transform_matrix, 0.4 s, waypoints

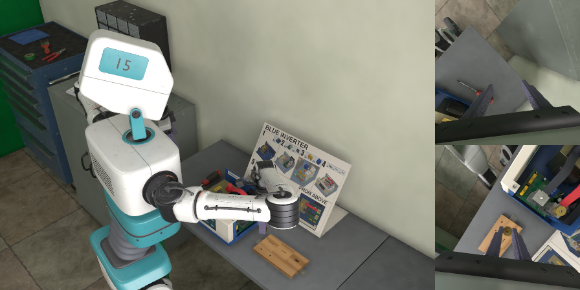R 395 -225 106, 0 -1 -100, 80 60 0, 25. L 358 354 177, 32 12 -94, 39 89 24, 80. Base. Camera -339 -1123 1285, 43 69 -58, 84 -55 -4
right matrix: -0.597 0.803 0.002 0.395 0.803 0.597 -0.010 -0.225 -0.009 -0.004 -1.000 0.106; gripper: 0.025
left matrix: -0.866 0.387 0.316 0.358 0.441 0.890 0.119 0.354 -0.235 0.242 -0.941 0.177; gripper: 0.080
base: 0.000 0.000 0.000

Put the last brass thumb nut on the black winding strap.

right matrix: -0.932 0.361 -0.001 0.395 0.361 0.932 -0.001 -0.153 0.001 -0.002 -1.000 0.132; gripper: 0.000
left matrix: -0.866 0.387 0.316 0.358 0.441 0.890 0.118 0.354 -0.236 0.242 -0.941 0.177
